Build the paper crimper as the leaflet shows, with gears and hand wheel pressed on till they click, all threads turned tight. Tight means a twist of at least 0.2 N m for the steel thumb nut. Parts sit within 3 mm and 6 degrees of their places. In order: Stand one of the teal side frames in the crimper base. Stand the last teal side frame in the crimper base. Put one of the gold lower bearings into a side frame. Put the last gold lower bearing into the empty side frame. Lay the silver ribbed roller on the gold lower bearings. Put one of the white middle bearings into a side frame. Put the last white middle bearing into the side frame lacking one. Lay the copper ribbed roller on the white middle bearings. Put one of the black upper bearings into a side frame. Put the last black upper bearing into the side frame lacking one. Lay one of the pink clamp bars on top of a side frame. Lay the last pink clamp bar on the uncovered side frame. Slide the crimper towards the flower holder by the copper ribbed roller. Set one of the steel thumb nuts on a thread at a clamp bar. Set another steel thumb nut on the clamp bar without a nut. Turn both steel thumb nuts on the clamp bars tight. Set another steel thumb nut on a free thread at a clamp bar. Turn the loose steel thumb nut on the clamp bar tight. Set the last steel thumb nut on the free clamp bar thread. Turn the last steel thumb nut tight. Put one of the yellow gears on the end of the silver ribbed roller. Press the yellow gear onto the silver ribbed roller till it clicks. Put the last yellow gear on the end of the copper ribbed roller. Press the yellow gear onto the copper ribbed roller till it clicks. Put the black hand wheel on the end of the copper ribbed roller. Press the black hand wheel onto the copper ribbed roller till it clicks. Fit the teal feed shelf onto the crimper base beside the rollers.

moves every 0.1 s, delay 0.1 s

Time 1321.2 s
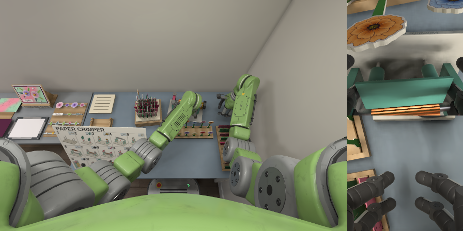C562 R571688357485599503515500599024t518480647i518520646m482520646r482480646e558635281 L515696359496595530402490518121t519569646i518431646m482444646r482561647e472631277 E500562

hold
hold
L500500499
L500501499
L500502498500500501500
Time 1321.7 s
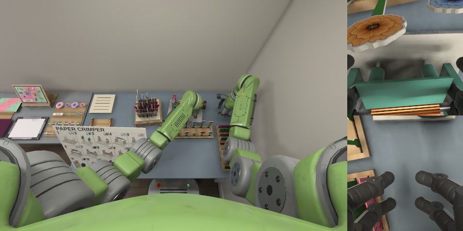C562 R571688357485599503515500599024t518480647i518520646m482520646r482480646e558635281 L515697359496595530402491518121t519569646i518431646m482444646r482561647e472631277 E500562

L499503498
L499503499
L499503499
hold
hold
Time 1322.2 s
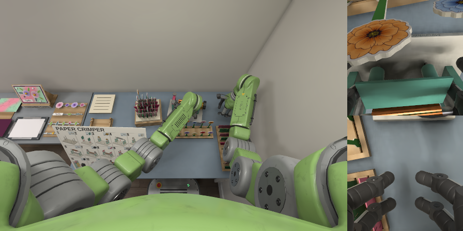C562 R571688357485599503515500599024t518480647i518520646m482520646r482480646e558635281 L515699358495595530402490517121t519569646i518431646m482444646r482561647e473631278 E500562

hold
hold
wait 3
L499502499
L499504499
L499505499501500499500
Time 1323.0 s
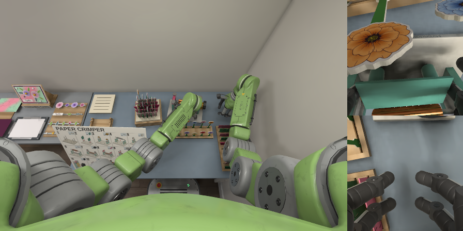C562 R571688357485599503515500599024t518480647i518520646m482520646r482480646e558635281 L515700358495595530402490518121t519569646i518431646m482444646r482561647e473631278 E500562

L499505500
hold
hold
hold
Lm500499500r500498500
